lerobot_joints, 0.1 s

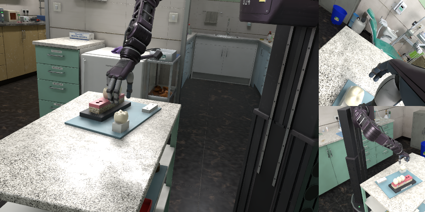R joints 78 55 -124 112 24 -25 57, 422 -148 113, 0 0 -100, 74 68 0, 56, tips 12 5 104, 20 73 105, 5 73 105, -9 34 55, -18 33 50. Torso joints 863. Base. Camera 576 609 360, -32 -89 -32, -95 31 8
{"j1.pos": 78.1, "j2.pos": 54.7, "j3.pos": -124.0, "j4.pos": 112.0, "j5.pos": 24.2, "j6.pos": -24.8, "j7.pos": 57.2, "grip.pos": 69, "thumb_x.pos": 12.4, "thumb_y.pos": 4.9, "thumb_z.pos": 104.3, "index_x.pos": 19.9, "index_y.pos": 73.3, "index_z.pos": 105.2, "middle_x.pos": 4.9, "middle_y.pos": 73.1, "middle_z.pos": 105.2, "ring_x.pos": -8.5, "ring_y.pos": 33.7, "ring_z.pos": 55.4, "little_x.pos": -18.1, "little_y.pos": 32.7, "little_z.pos": 49.8, "t1.pos": 862.5, "forward.pos": 0.0, "left.pos": 0.0, "turn_left.pos": 0.0}

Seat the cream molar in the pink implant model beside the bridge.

{"j1.pos": 65.8, "j2.pos": 54.4, "j3.pos": -111.5, "j4.pos": 116.3, "j5.pos": 13.5, "j6.pos": -46.9, "j7.pos": 79.9, "grip.pos": 70, "thumb_x.pos": 12.0, "thumb_y.pos": 4.4, "thumb_z.pos": 104.1, "index_x.pos": 20.4, "index_y.pos": 73.1, "index_z.pos": 105.3, "middle_x.pos": 4.5, "middle_y.pos": 73.1, "middle_z.pos": 105.0, "ring_x.pos": -8.6, "ring_y.pos": 33.8, "ring_z.pos": 55.6, "little_x.pos": -17.9, "little_y.pos": 32.7, "little_z.pos": 49.8, "t1.pos": 862.3, "forward.pos": -0.1, "left.pos": -0.1, "turn_left.pos": 0.0}
